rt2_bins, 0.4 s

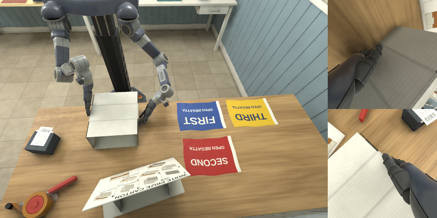R 550 63 1015, 18 67 -72, 40 -72 -57, 29, tips 55 104 74, 27 141 100, 4 154 102, -17 145 97, -40 123 85. L 551 232 913, 23 -97 10, -38 0 93, 28, tips 55 -104 74, 26 -140 101, 4 -153 102, -17 -145 94, -40 -124 84. Base. Camera 1059 351 1745, -54 6 -84, 6 100 3

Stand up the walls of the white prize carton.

0 127 136 127 125 128 128 177 128 128 128 128 130 126 128 128 128 128 128 128 128 128 128 128 128 128 128 128 128 178 128 128 128 128 128 128 128 128 128 127 129 130 128 128 128 128 128 128
